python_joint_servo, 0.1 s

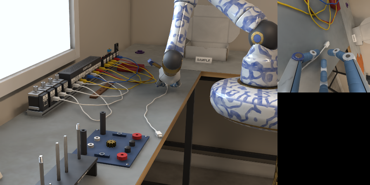R joints 30 53 36 132 73 -81 49, 433 -174 35, 21 -79 -58, -76 -50 41, 26, tips 0 -21 147, 18 10 146, -18 10 147. Torso joints 584. Base. Camera 111 1491 527, 25 -92 -31, -96 -27 2
arm.servo_j([0.516, 0.921, 0.633, 2.299, 1.278, -1.414, 0.850])
arm.gripper.move(0.026)
arm.move_thumb(0.000, -0.021, 0.147)
arm.move_index(0.018, 0.010, 0.146)
arm.move_middle(-0.018, 0.010, 0.147)
torso.move(0.584)
base.move(0.000, 0.000, 0.000)

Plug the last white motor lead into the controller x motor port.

arm.servo_j([0.553, 0.903, 0.638, 2.296, 1.261, -1.399, 0.818])
arm.move_thumb(0.000, -0.022, 0.146)
arm.move_middle(-0.018, 0.011, 0.146)
